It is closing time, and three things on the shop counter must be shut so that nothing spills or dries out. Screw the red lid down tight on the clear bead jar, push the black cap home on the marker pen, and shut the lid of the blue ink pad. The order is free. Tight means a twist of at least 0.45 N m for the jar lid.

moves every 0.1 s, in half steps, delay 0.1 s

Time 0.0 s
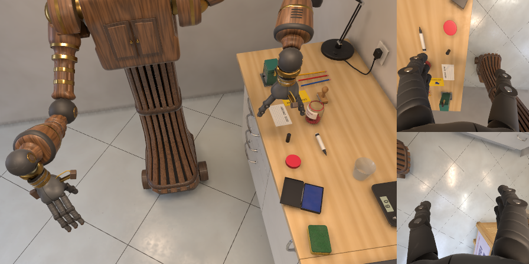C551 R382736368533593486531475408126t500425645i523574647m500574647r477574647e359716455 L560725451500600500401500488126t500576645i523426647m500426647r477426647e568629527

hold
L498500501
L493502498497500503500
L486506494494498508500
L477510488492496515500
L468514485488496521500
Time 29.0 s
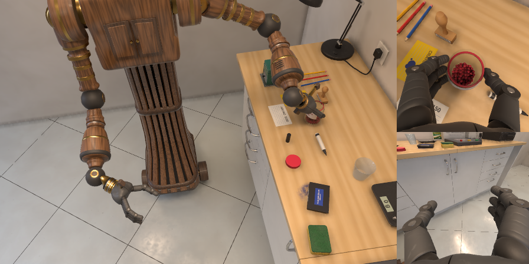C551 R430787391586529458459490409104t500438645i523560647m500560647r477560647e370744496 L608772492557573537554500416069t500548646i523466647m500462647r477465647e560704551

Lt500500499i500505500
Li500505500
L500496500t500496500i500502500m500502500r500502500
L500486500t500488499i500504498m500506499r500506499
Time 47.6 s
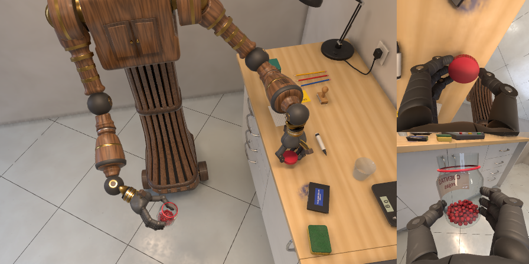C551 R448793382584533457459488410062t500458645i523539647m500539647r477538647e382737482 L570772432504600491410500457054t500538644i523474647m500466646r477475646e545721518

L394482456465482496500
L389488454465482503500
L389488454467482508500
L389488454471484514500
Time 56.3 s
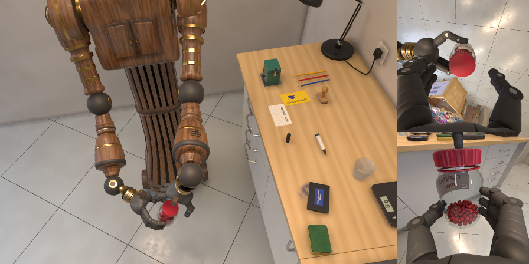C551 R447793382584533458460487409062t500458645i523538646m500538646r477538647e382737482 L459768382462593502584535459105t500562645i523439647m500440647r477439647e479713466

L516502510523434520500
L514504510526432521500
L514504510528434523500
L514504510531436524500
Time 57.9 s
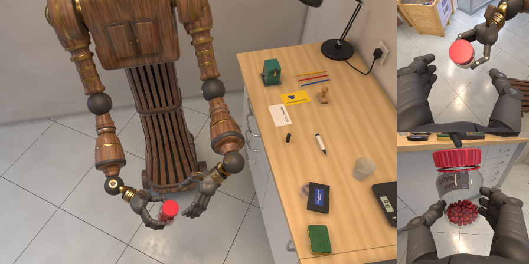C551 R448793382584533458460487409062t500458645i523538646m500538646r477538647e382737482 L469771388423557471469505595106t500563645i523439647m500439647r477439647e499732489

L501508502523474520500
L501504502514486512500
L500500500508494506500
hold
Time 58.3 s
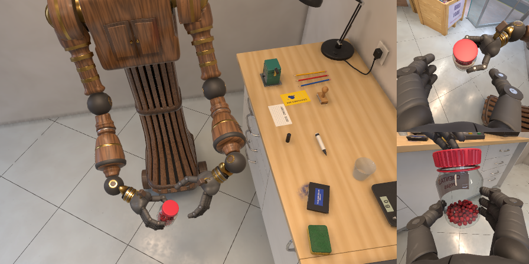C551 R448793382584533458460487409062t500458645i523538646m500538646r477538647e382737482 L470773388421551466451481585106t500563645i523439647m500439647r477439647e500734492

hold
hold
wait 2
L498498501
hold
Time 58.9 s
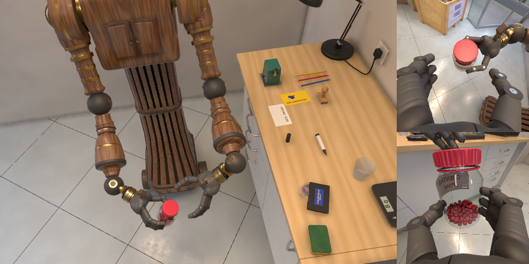C551 R448793382584533458460487409062t500458645i523538646m500538646r477538647e382737482 L470773388421551466451480585106t500563645i523439647m500439647r477439647e500734492

hold
hold
L494502500t500494500i500504500m500504500r500504500
L487508498
L477514493i500504500m500504500r500504500
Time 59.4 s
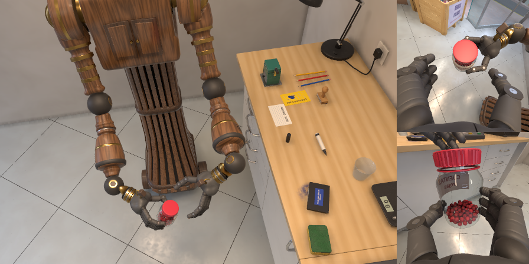C551 R448793382584533458460487409062t500458645i523538646m500538646r477538647e382737482 L468774388421551466451480585102t500560645i523441647m500441647r477441647e499734492

L467518488i500504500m500504500r500504500
L460522486i500504500m500505500r500504500
L458526486t500498500i500504500m500505500r500504500
L460524486t500497500i500504500m500505500r500504500
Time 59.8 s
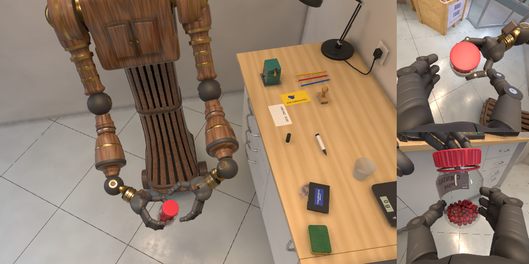C551 R448793382584533458460487409062t500458645i523538646m500538646r477538647e382737482 L461778385421550466451480585094t500557645i523445647m500446647r477445647e495733489

L464522486500498500500t500497500i500504500m500505500r500504500
L474516491t500497500i500505500m500505500r500504500
L486508494t500496500i500505500m500505500r500504500
L493502498t500496500i500505500m500505500r500505500
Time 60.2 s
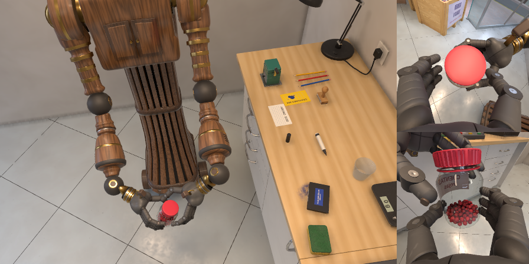C551 R448793382584533458460487409062t500458645i523538646m500538646r477538647e382737482 L454783382421550465450480584085t500555645i523450647m500452647r477450647e490731485

L496500501t500496500i500505500m500505500r500505500
Lt500496500i500505500m500505500r500505500
Lt500496500i500505500m500505500r500505500
Lt500496500i500505500m500505500r500505500
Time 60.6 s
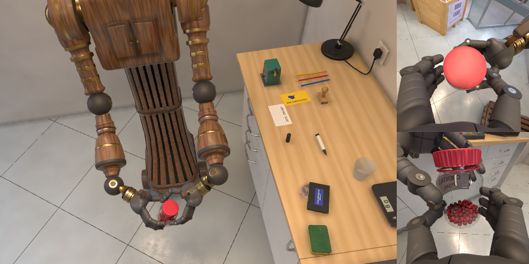C551 R448793382584533458460487409062t500458645i523538646m500538646r477538647e382737482 L453783382421550465450480584075t500551645i523456647m500458647r477455647e490731485

Lt500495500i500505500m500505500r500505500
Li500505500m500501500r500505500
Lt500496500i500505500m500499500r500505500
Lt500496500i500505500m500499500r500505500
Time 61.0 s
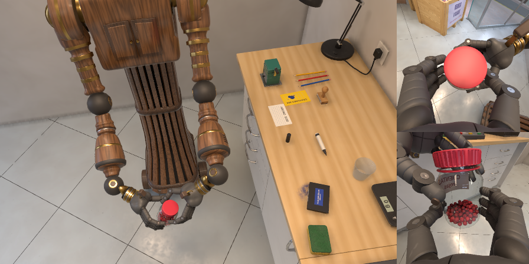C551 R448793382584533458460487409062t500458645i523538646m500538646r477538647e382737482 L453783382421550465450480584069t500546645i523462647m500460647r477461647e490731485

Lt500495500i500505500r500505500
Lt500500499i500505500r500501500
Lt500501500i500505500
Li500501500
Lt500491499i500503499m500504499r500504499
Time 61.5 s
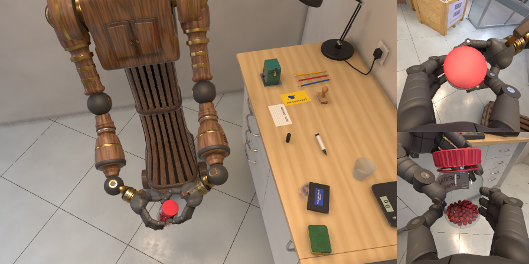C551 R448793382584533458460487409062t500458645i523538646m500538646r477538647e382737482 L453783382421550465450480584069t500546645i523467647m500459647r477463647e490731485

Lt500483498i500507498m500508499r500508498
Lt500478497i500511498m500511499r500511498
hold
Lt500479497i500512498m500512499r500513499
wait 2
Rt500519497i500490499m500490499r500489499
R498498501t500501500i500500501m500499500r500499500
Rt500499500i500501500m500501500r500501500
R497498503t500498500i500503500m500503500r500503500
R497498503t500497500i500504500m500504500r500504500
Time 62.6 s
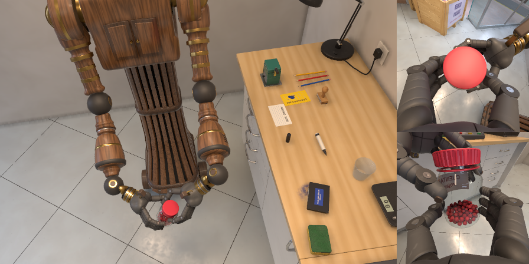C551 R447793382584533457459487410066t500455645i523540647m500539647r477539647e381737483 L453783382421551465450480584064t500542645i523468646m500461646r477464647e490731485

R494496502t500493500i500509500m500509500r500510500
R494496502t500484500i500516500m500516500r500517500
R493498504t500487500i500514500m500515500
R486496509
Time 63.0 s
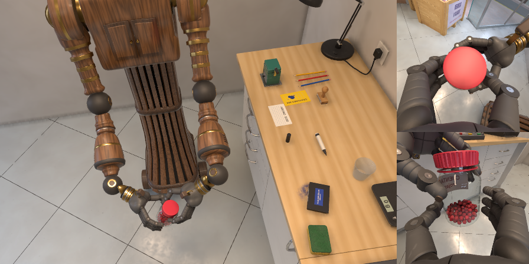C551 R446792382584533458460487409081t500449645i523549647m500548647r477549647e381737483 L453783382421550465450480584064t500542645i523468646m500461647r477464647e490731485

R475490514
R461482521 L500498500
R450478528 L503496501497502499500
R448480527 L511492509496504495500
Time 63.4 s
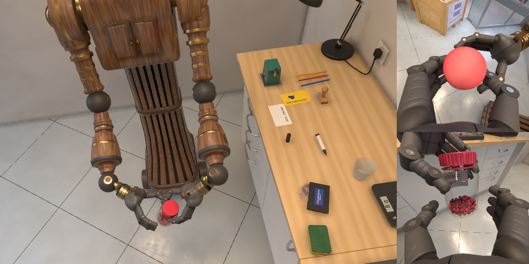C551 R441790385584533458459487409099t500441645i523557647m500558647r477557647e378740489 L454783382421550465450480584064t500542645i523468646m500461647r477464647e490731485

R453482525 L522486516493508490500
R466484519 L538478526487516479500
R478490511 L555470533483522472500
R491494505 L568470535481528468500
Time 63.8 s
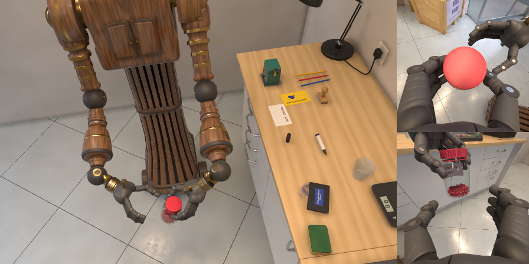C551 R431787391584533458459487409100t500440645i523557647m500558647r477558647e371744497 L458780386423556468455490589064t500542645i523468646m500461647r477464647e492733488

R499498503 L577472532480532464500
L586476527480534464500
L589482522480536464500
L590484520483538466500
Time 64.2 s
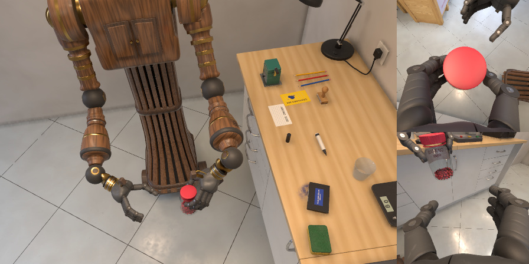C551 R430786391584533458460487409100t500440645i523557647m500558647r477558647e370744498 L476775393433570475477513596064t500542645i523468646m500461647r477464647e500734492

L592486519485540467500
L591486517487542466500
L590486520488542468500
L589486522490544470500
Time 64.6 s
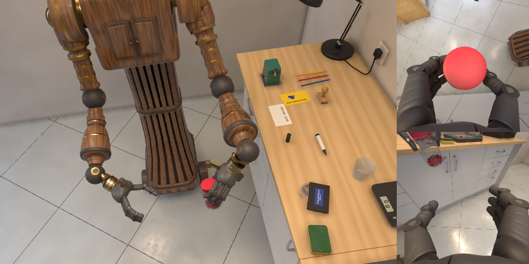C551 R430786391584533458460487409100t500440645i523557647m500558647r477558647e370744498 L496772397447583483512527596064t500542645i523468646m500461647r477464647e509731490

L588486526492544469500
L584486534493546471500
L581486543495546472500
L579488550495546472500
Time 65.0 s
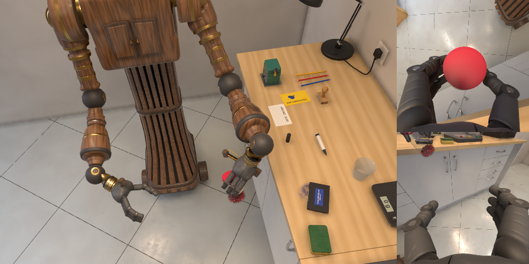C551 R430786391584533458460487409100t500440645i523557647m500558647r477558647e370744498 L516769403463593493549526583064t500542645i523468646m500461647r477464647e517727490

L576488554495548472500
L574486554496548474500
L574486554494546475500
L572488555496546474500
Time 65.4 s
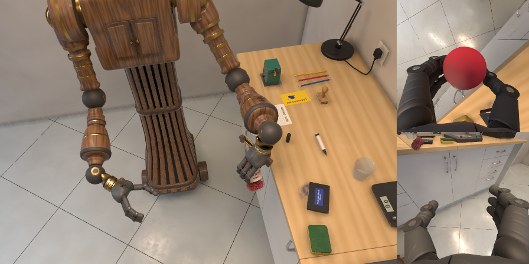C551 R430786391584533458460487409100t500440645i523557647m500558647r477558647e370744498 L534767415482598499580515559064t500542645i523468646m500461647r477464647e525727497

L572488555498548473500
L571488553502548474500
L571488553505548475500
L569488553509548476500
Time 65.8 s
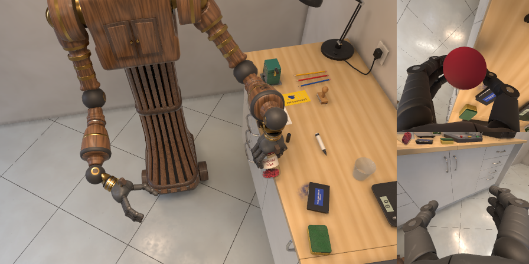C551 R430786391584533458460487409100t500440645i523557647m500558647r477558647e370744498 L550764427501600500597499526064t500542645i523468646m500461647r477464647e534727508

L568490554513546475500
L562490558515546476500
L558490563519546479500
L553490569523546480500
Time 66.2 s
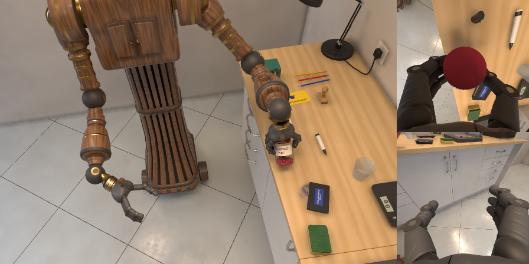C551 R430786391584533458460487409100t500440645i523557647m500558647r477558647e370744498 L566762439520598505597480489064t500542645i523468646m500461647r477464647e542724519

L550490572526544481500
L548490573528542483500
L548490573531542484500
L547492575534540487500
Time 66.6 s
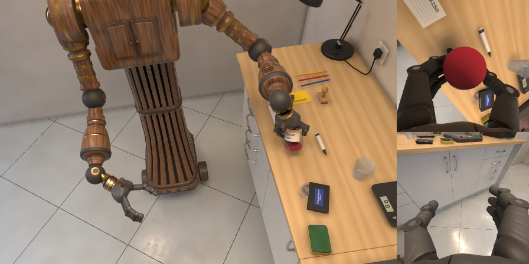C551 R430786391584533458460487409100t500440645i523557647m500558647r477558647e370744498 L578760455537592513584473453064t500542645i523468646m500461647r477464647e550718532

L547492575536538488500
L549492575539534490500
L551494574539528490500
L554504571534520493500
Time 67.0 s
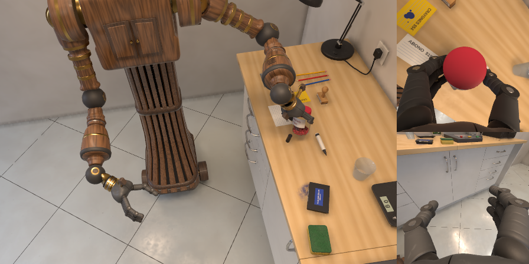C551 R430786391584533458460487409100t500440645i523557647m500558647r477558647e370744498 L589758471551583524563483424064t500542645i523468646m500461647r477464647e558708543

L557518566528512495500
L556532558520504498500
L551542547512500498500
L538540532506500498500
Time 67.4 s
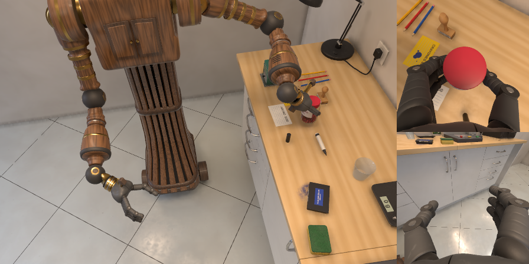C551 R430786391584533458460487409100t500440645i523557647m500558647r477558647e370744498 L601762486557574535554498416064t500542645i523468646m500461647r477464647e562700549

L523534520502500499500
R498500501 L511526509
L503518501
L500508500
